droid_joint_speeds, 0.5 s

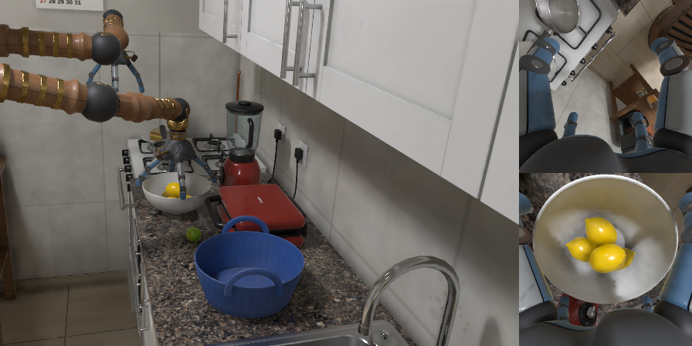R joints -8 75 -94 46 82 -77 -35, 769 170 99, -1 0 -100, 0 100 0, 195, tips 0 -137 159, 138 0 162, 0 138 162, -138 0 162. L joints -3 86 82 94 -86 -98 0, 578 668 343, 0 0 -100, 0 -100 0, 195, tips 0 110 179, 110 0 179, 0 -110 179, -110 0 179. Torso joints 534. Camera 512 -1567 831, 29 89 -36, 96 -29 7

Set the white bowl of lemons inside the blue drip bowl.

[-0.03, -0.03, 0.01, -0.07, -0.01, 0.03, -0.03, 0.00, 0.000, 0.000, 0.000, 0.000, 0.000, 0.000, 0.000, 0.000, 0.000, 0.000, 0.000, 0.000, 0.00, 0.00, 0.00, 0.00, 0.00, 0.00, 0.00, 0.00, 0.000, 0.000, 0.000, 0.000, 0.000, 0.000, 0.000, 0.000, 0.000, 0.000, 0.000, 0.000, 0.000]
